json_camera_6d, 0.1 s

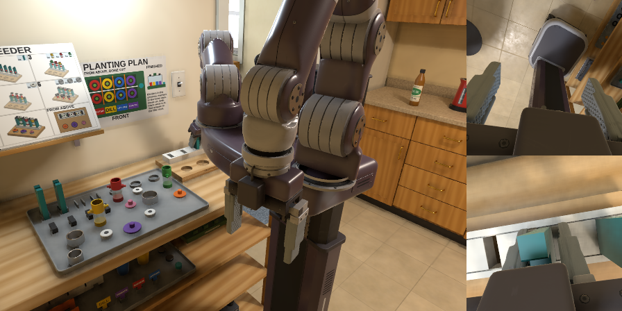R -177 -56 1490, -34 65 68, 74 -26 62, 31. L 43 125 497, -2 90 43, -79 -28 54, 94. Base. Camera 1538, 3 -91 -42
{"right": {"position": [-0.177, -0.056, 1.490], "rotation": [-0.579, -0.717, 0.387, 0.738, -0.261, 0.622], "gripper": 0.031}, "left": {"position": [0.043, 0.125, 0.497], "rotation": [-0.607, 0.325, -0.725, -0.794, -0.275, 0.542], "gripper": 0.094}, "base": [0.000, 0.000, 0.000]}

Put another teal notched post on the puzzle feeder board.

{"right": {"position": [-0.173, -0.056, 1.484], "rotation": [-0.580, -0.717, 0.388, 0.739, -0.261, 0.622], "gripper": 0.031}, "left": {"position": [0.043, 0.125, 0.498], "rotation": [-0.607, 0.326, -0.724, -0.794, -0.275, 0.542], "gripper": 0.094}, "base": [0.000, 0.000, 0.000]}
